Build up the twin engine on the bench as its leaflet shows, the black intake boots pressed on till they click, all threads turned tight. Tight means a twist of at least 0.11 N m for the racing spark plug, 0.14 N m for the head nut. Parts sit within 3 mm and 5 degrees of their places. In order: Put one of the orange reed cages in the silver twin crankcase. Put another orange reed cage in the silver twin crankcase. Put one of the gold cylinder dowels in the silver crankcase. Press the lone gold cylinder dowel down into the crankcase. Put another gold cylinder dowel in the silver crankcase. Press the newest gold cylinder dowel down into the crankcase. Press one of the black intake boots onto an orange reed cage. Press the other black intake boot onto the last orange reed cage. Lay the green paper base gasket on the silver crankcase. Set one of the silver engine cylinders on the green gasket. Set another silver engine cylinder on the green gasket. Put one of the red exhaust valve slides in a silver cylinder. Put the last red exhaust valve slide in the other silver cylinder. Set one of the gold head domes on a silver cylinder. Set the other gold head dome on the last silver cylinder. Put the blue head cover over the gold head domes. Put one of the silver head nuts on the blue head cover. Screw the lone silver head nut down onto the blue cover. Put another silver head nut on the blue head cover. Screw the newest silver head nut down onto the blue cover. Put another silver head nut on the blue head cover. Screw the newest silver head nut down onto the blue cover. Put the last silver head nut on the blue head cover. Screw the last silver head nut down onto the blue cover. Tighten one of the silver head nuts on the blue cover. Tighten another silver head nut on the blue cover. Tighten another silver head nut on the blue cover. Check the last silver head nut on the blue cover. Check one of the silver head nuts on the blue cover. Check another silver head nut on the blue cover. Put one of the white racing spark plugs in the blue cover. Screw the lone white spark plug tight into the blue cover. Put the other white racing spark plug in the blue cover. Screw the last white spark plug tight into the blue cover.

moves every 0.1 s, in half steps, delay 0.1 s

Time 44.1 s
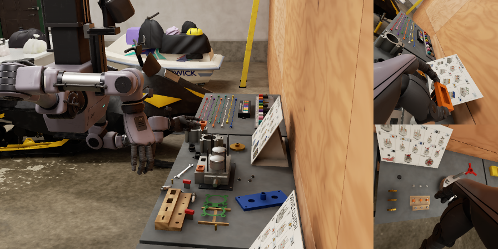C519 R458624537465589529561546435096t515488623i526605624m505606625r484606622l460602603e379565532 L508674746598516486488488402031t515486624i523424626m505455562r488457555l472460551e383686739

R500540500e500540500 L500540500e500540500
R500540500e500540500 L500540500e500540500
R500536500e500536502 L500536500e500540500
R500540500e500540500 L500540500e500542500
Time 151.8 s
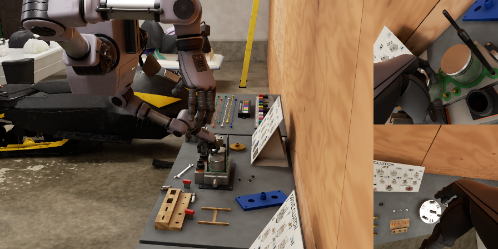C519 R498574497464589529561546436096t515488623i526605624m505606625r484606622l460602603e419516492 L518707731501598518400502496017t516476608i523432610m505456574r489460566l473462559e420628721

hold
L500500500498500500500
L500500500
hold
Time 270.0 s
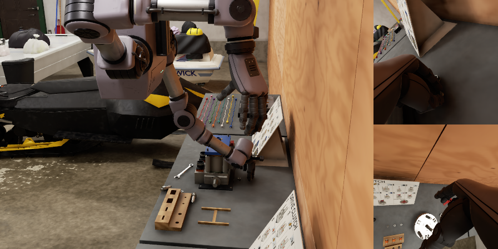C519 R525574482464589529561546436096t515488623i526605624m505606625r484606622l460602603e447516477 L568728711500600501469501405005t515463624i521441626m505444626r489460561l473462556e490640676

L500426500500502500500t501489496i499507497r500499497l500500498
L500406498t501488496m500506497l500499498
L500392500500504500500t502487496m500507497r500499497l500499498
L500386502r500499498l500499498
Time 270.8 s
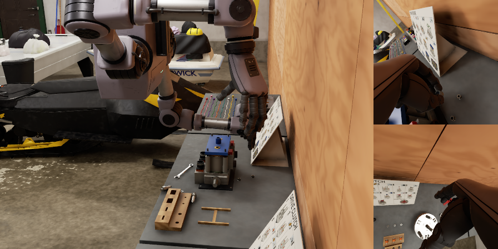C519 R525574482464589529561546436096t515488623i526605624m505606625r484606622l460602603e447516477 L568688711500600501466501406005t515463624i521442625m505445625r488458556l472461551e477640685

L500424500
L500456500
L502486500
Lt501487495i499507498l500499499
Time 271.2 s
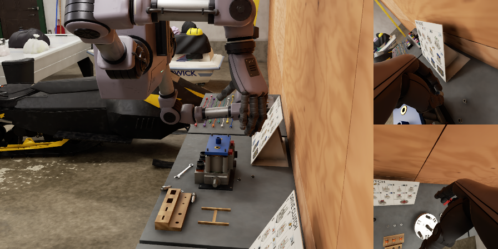C519 R526574482465589529561546436096t515488623i526605624m505606625r484606622l460602603e447516477 L568674711500600501465501406005t515463624i521442625m505445625r488458556l472461551e478638690

hold
hold
L500500500
B497501500
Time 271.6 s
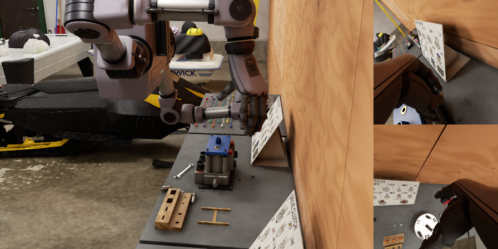C519 R525574482464589529561546436096t515488623i526605624m505606625r484606622l460602603e447516477 L568674711500600501465501406005t515463624i521442625m505445626r488458556l472460550e478638690

B488505500
L498500502500502500500 B476512500
B463518501
L496500504 B454522501
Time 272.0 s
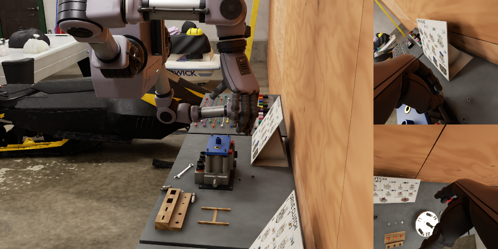C519 R519573486464589529561546436096t515488623i526605624m505606625r484606622l460602603e442516480 L562674716500600501464501407005t515463624i521442625m505445626r488458556l472460550e473638693

B448525501
B444527501
B443527501
B448524501
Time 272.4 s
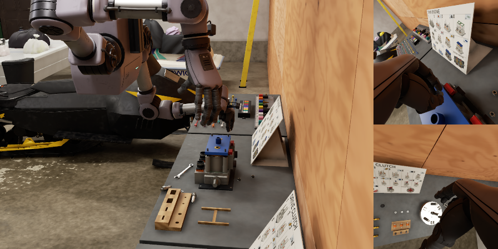C519 R499574501464589529562546436096t515488623i526605624m505606625r484606622l460602603e423516494 L541674731500600501464501407005t515463624i521442625m505445626r488458556l472460550e454638707

B454522500
B463518500
B475512500
B488505501
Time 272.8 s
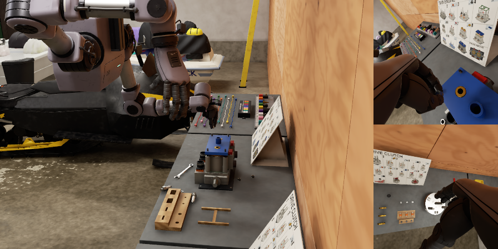C519 R482574513464589529562546436096t515488623i526605624m505606625r484606622l460602603e405516506 L524674742500600501464501407005t515463624i521442625m505445626r488458556l472460550e435638720

Lt500488496i499508497
hold
hold
hold
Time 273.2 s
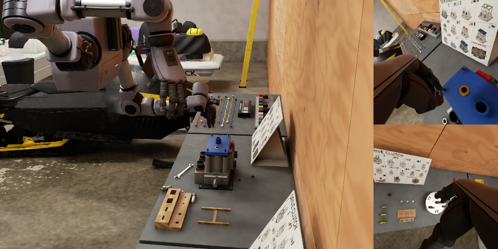C519 R481574513464589529562546436096t515488623i526605624m505606625r484606622l460602603e402516508 L523674743500600501465501406005t514463624i521442625m505445626r488458556l472460550e432638721

hold
L504520520500504500500
L509538541500506500500
L510546551500508500500
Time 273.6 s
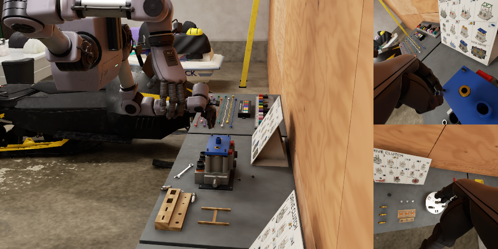C519 R481574513464589529562546436096t515488623i526605624m505606625r484606622l460602603e402516508 L523677746500600501463501407005t514463624i521442625m505445626r488458556l472460550e432638722

L510542545500508500500
L504528528
hold
hold
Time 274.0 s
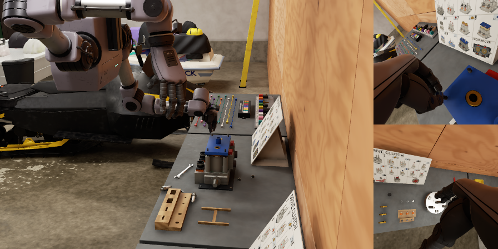C519 R481574514464589529562546436096t515488623i526605624m505606625r484606622l460602603e402516508 L525684753499600501459500409005t514463624i521442625m505445626r488458556l472460550e432636728

hold
L500500500
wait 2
Lt502487496
L502500498
hold
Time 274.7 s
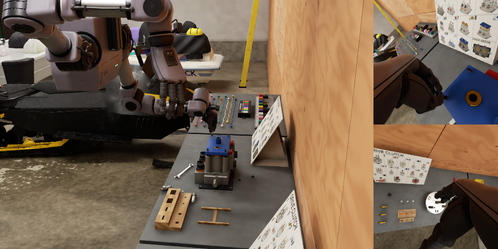C519 R481574514464589529562546436096t515488623i526605624m505606625r484606622l460602603e402516508 L525684753500600501459501409005t514463624i521442625m505445626r488458556l472460550e432636728

hold
L500500500
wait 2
L500506500498500498500
L500512500
L500512500
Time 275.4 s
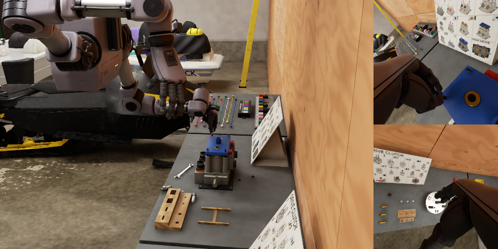C519 R481574514464589529562546436096t515488623i526605624m505606625r484606622l460602603e402516508 L525685753500600500459500409005t514463624i521442625m505445626r488458556l472460550e432636728

hold
L500504502
hold
L498504500
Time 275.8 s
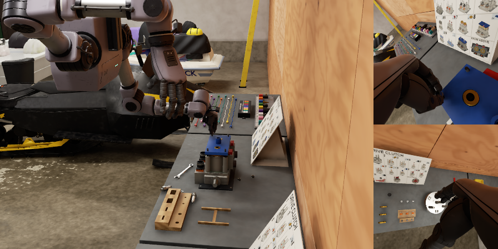C519 R481574513464589529562546436096t515488623i526605624m505606625r484606622l460602603e402516508 L525686753500600500459500409005t514463624i521442625m505445626r488458556l472460550e432636728

L498504498
L498506498
hold
L498506500
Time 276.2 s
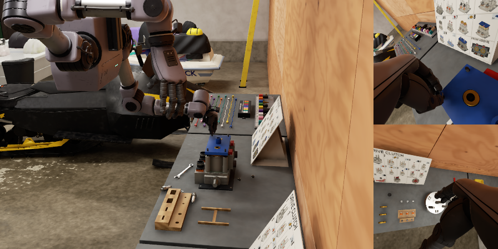C519 R481574514464589529562546436096t515488623i526605624m505606625r484606622l460602603e402516508 L525686753501600500459500409005t514463624i521442625m505445625r488458556l472460550e432636728

hold
L498506498
hold
hold
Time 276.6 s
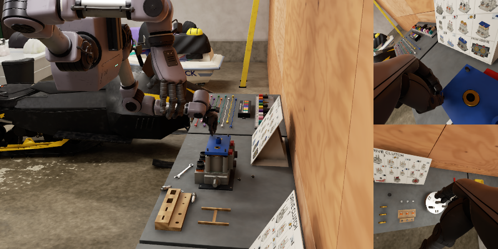C519 R481574514464589529562546436096t515488623i526605624m505606625r484606622l460602603e402516508 L525686753501600500459500409005t514463624i521442625m505445625r488458556l472460550e432636727

L496494498
L496484498
L498486498
L502492500
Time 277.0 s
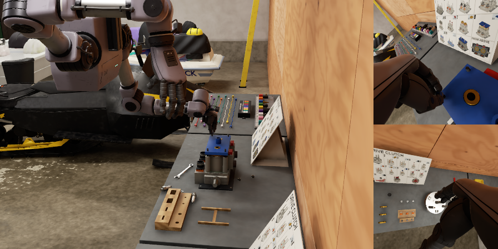C519 R481574513464589529562546436096t515488623i526605624m505606625r484606622l460602603e402516508 L524685753500600500459500409005t514463624i521442625m505445625r488458556l472460550e432636728

hold
hold
L500500500t503487496i499508497m500506497
hold
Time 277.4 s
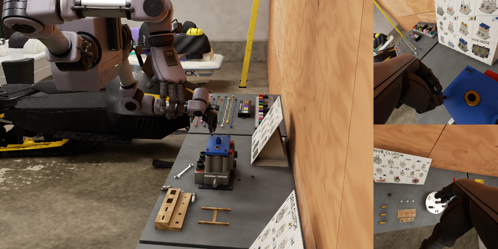C519 R481574514464589529562546436096t515488623i526605624m505606625r484606622l460602603e402516508 L525684753500600500459500409005t514463624i521442625m505445625r488458556l472460550e432636728

L500502500
L500506500
L500512502
L502510502
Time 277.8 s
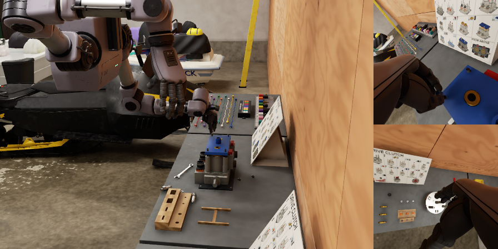C519 R481574514464589529562546436096t515488623i526605624m505606625r484606622l460602603e402516508 L525685753500600500459500409005t515463624i521442625m505445625r488458556l472460550e432636728

L502508500
L500504500
L498502502
L496504500
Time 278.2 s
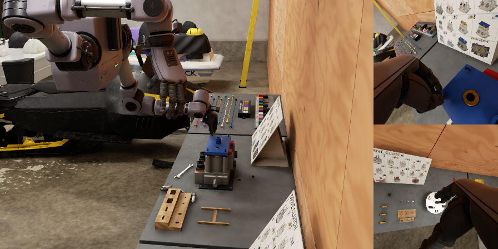C519 R481574514464589529562546436096t515488623i526605624m505606625r484606622l460602603e402516508 L525686753500600500459500409005t515463624i521442625m505445625r488458556l472460550e432636728

L498504496
L498506496
L500506500t501487496m500505498
hold
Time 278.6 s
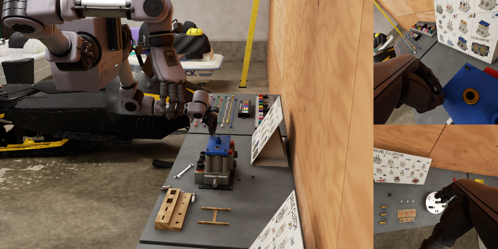C519 R481574513464589529562546436096t515488623i526605624m505606625r484606622l460602603e402516508 L524687753500600500459500409005t515463624i521442625m505445625r488458556l472460550e432636727

hold
hold
L502502500
L502506500
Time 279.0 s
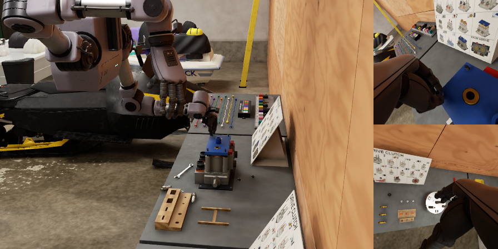C519 R481574514464589529562546436096t515488623i526605624m505606625r484606622l460602603e402516508 L525687753500600500459500409005t515463624i521442625m505445626r488458556l472460550e432636727

L500506502
L500502504500508500500
L500502504500544500500
L500502502500586500500
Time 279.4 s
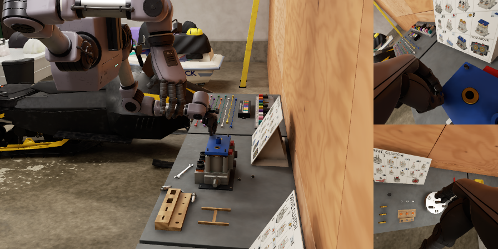C519 R481574513464589529562546436096t515488623i526605624m505606625r484606622l460602603e402516508 L525688753500600500457500410005t515464625i521443625m505446625r488458556l472460550e431636728

L500502502500606500500
L500502502500612500500
L500502502500608500500
L500502502500604498500t500485495m500503499
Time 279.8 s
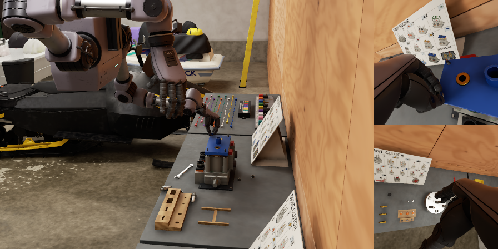C519 R481574513464589529562546436096t515488623i526605624m505606625r484606622l460602603e402516508 L525688753499600500409499458005t515465625i521443624m505446625r488458556l472460550e422627744

L500502502498596498500
L500502502498588500500
L500502502500586500500
L500502502500588500500
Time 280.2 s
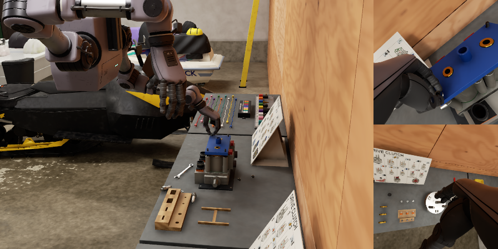C519 R481574514464589529562546436096t515488623i526605624m505606625r484606622l460602603e402516508 L525688753499600501406499534005t514464625i521443624m505446625r488458556l472460550e427613760

L502502502500590500500
L502500502498596500500
L502500502498604500500
L504502502500608500500
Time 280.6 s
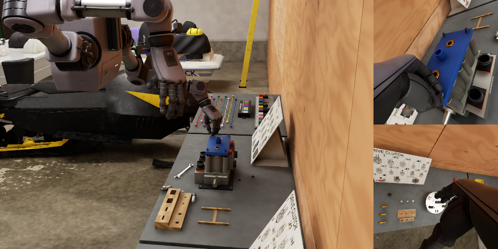C519 R481574514464589529562546436096t515488623i526605624m505606625r484606622l460602603e402516508 L524688754500600501449499586004t515463624i521442625m505445626r488458556l472460550e444614756

L504502500500612500500t501488496i499508497
L502502500500612502500t500495498i500504499m500502499
L502500498500612502500t500501500i500501500m500501500
L500500496500584502500i500501500m500499500
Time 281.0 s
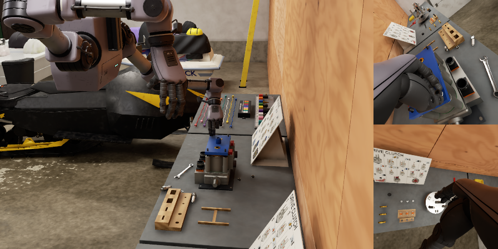C519 R481574514464589529562546436096t515488623i526605624m505606625r484606622l460602603e402516508 L525688754501600500516499599004t515462624i522441625m505445626r488458556l472460550e464615744

L500500496500548504500t499502501i500500499
L500502500502486502500t499501500m500498500
L500502500502428502500t500502500i500498500m500497500
L494502504502394500500t500503499i500497500m500496500
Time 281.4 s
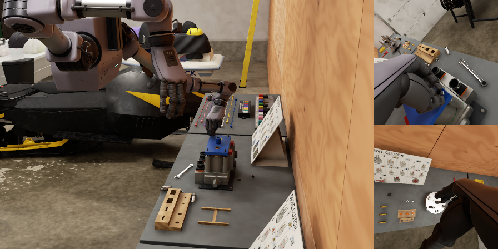C519 R481573513464589529562546436096t515488623i526605624m505606625r484606622l460602603e402516508 L526688753501600500547500588009t515466625i522439625m505444626r488458556l472460550e476612736

L498498502500386500500
L498498498498384498500t500502500i500498500
L500498496496384498500i500500499m500499500r500500501l500500501
L498498496496392496500i500501500m500497500r500501505l500501504
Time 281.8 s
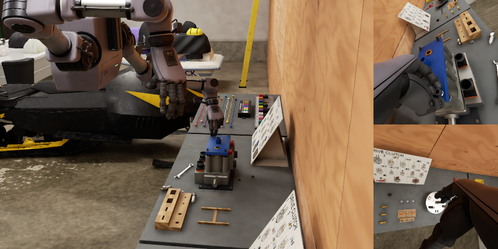C519 R481574514464589529562546436096t515488623i526605624m505606625r484606622l460602603e402516508 L525689754499600502470497595015t515468624i522436625m505440626r488458556l472460550e449615753

L500498496498404496500i500502500l501503505
L500500496498410498500r500501505l501502506
L500500496498412498500r500501505
L500500496500414496500r500501505l500500504
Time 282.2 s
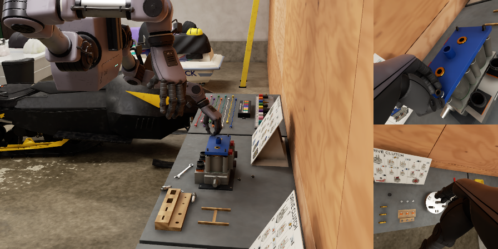C519 R481574514464589529562546436096t515488623i526605624m505606625r484606622l460602603e402516508 L525689754498600501414498551016t515469624i522437625m505437626r488459561l473462556e430613760

L500498496500412496500
L500500496500406498500
L502500498502402498500
L502500498502394498500
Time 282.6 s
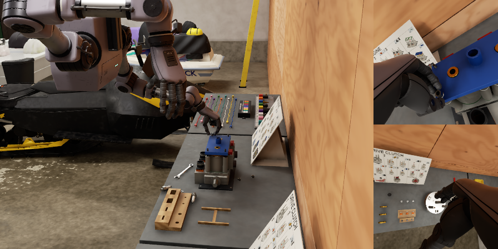C519 R481574514464589529562546436096t515488623i526605624m505606625r484606622l460602603e402516508 L524689754499600499402499479016t515469624i522438625m505437626r489460566l473462559e421625747

L502498500502388500500
L502498500502384500500
L502500498502384500500
L500500498502382500500
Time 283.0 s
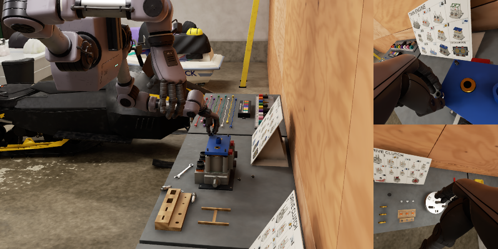C519 R481574513464589529562546436096t515488623i526605624m505606625r484606622l460602603e402516508 L525688754500600499438499421016t515469624i522438625m505437626r489460566l473462559e427634733

L502498500500382502500
L502498500500384502500
L502498500502384502500t500497500m500503500
L500500498502384502500t500494500i500504501m500506500
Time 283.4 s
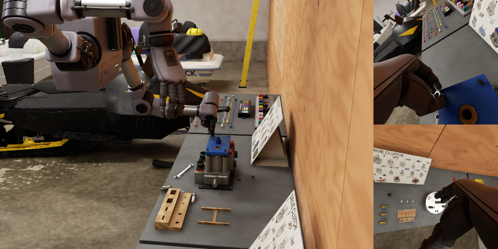C519 R481574514464589529562546436096t515488623i526605624m505606625r484606622l460602603e402516508 L525689754501600499518499402016t515469624i522438625m505437626r489460566l473462559e447636719

L500498498500394502500
L498498500500428502500t500495500i500505500m500506500
L498498500500476502500t501500499i500504499m500501499
L498500500500540502500t501493498i500504499m500504498
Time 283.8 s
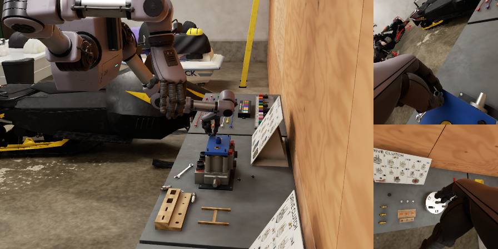C519 R481574514464589529562546436096t515488623i526605624m505606625r484606622l460602603e402516508 L525688753501600500578499437008t514465625i521441626m505442626r489460566l473462559e466629716

L500500500500588500500t502487496i500506498m500505497r500500497l500500497
L498500500500610500500t502486495m500506497
L498500500500614500500t501485495i499507497m500506497r500500497
L498500502502616500500r500500497l500500498
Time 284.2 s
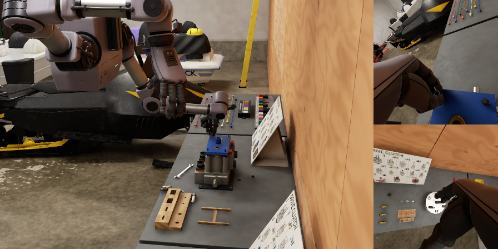C519 R481574513464589529562546436096t515488623i526605624m505606625r484606622l460602603e402516508 L525689753500600499538499407005t515464624i521442626m505444625r489460564l473462557e454635717

L498498504502614500500l500500498
L500498504500612498500r500500497l500500498
L500498504500614498500
L500498504500616498500r500499497l500499498
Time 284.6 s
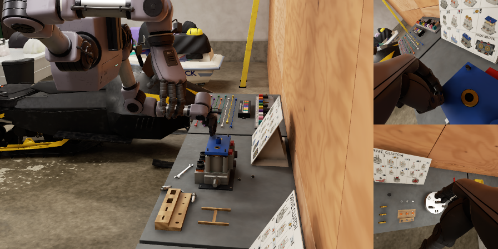C519 R481574513464589529562546436096t515488623i526605624m505606625r484606622l460602603e402516508 L525689753499600500457500410005t515464624i521443625m505444625r489460561l473462555e432636727

L500498504500614498500
L500498504498608498500
L500498504498602500500t500486495m500504498r500499498l500499498
L502498504498596500500
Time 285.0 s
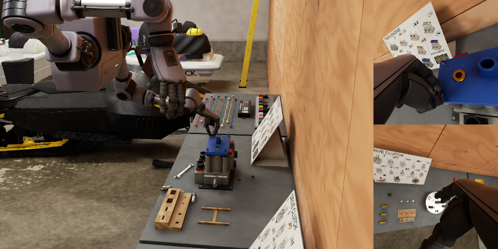C519 R481574513464589529562546436096t515488623i526605624m505606625r484606622l460602603e402516508 L524689753499600500404500472005t515464624i521443625m505445625r488459558l473461553e421625747

L502498504498588500500
L502498504498586500500
L502498504500586500500
L502498504498588498500
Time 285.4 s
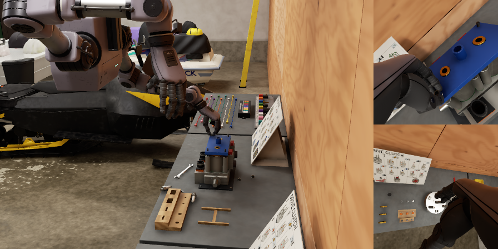C519 R481574513464589529562546436096t515488623i526605624m505606625r484606622l460602603e402516508 L524689753499600501407499537005t516463624i521442625m505444625r488458556l472461551e426614759

L504498504498594500500
L504498502498604500500t498487495r500499500l500499499
L504498502498612500500
L504498502500616500500t498488496
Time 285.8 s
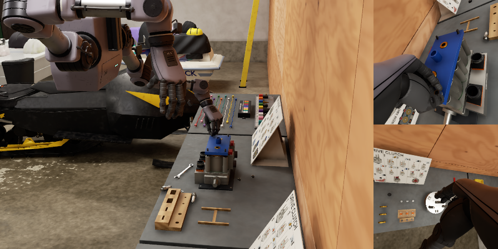C519 R481574513464589529562546436096t515488623i526605624m505606625r484606622l460602603e402516508 L524689754500600501453499588004t516462624i521441625m505444625r488458556l472460551e442614756

L504498500500616502500t500495498i500504499m500503499
L504498498500612502500t501501500i500501500m500501500r500501500l500501501
L504496496500590504500i500500499m500501500
L502496496500550504500t500501500i500500499m500500499
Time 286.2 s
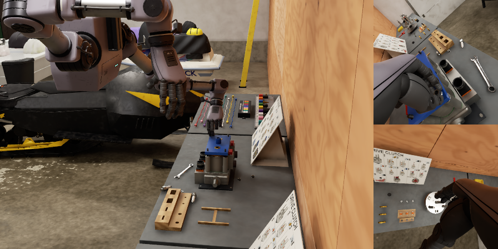C519 R481574513464589529562546436096t515488623i526605624m505606625r484606622l460602603e402516508 L525689754502600500534499594006t515462624i522440626m505443625r488457556l472460551e470614740

L500498496500522502500t500501500i500499500m500499500
Lt500501500i500499500m500498500
Lt500502500i500497500m500496500
Li500498500
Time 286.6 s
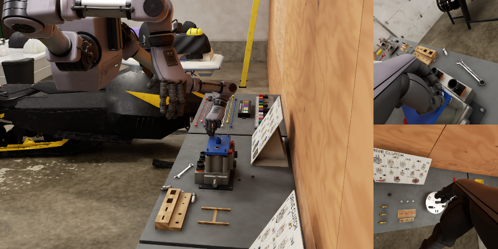C519 R481574514464589529562546436096t515488623i526605624m505606625r484606622l460602603e402516508 L525689753501600500555500583010t516466624i522439625m505442625r488458556l472461551e478611734

Lt499501500i500499500m500498500
L500502502500470500500
L500502504502424500500
L496502506502394500500
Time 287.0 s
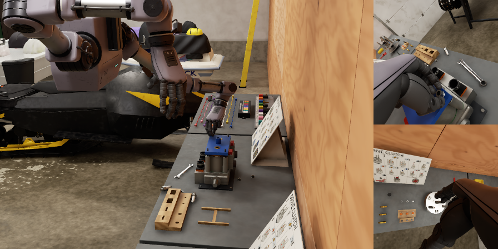C519 R481574513464589529562546436096t515488623i526605624m505606625r484606622l460602603e402516508 L525689753501600500549500587014t516467624i522437625m505439625r488458556l472461551e476612735

L496498500498388500500m500499500r500501503l500501502
L500498498496386498500
L500498498498384498500r500501504l500501503
L498500498498392498500t500501500r500501504l500501504
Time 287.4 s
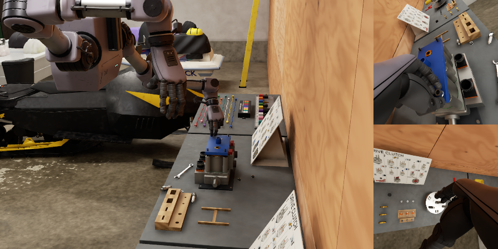C519 R481574514464589529562546436096t515488623i526605624m505606625r484606622l460602603e402516508 L525689754499600502471498596014t515467624i522437625m505438625r488459558l473461553e450615752

L500500496498402496500
L500500498498408496500r500500503
L500498498498414496500r500500503l500500502
L500498498500414498500r500500503l500500502
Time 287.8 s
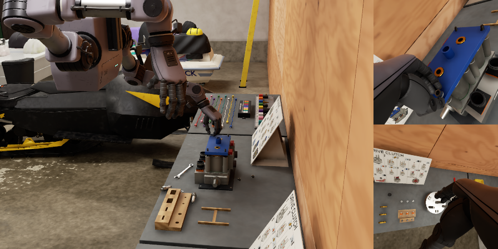C519 R481574514464589529562546436096t515488623i526605624m505606625r484606622l460602603e402516508 L525689754498600500411498545015t515468624i522437625m505438625r489460563l473462557e427614759

L500500496500412498500l500500502
L502500498502406498500
L502500500502402498500r500500501l500500501
L502500500502396498500
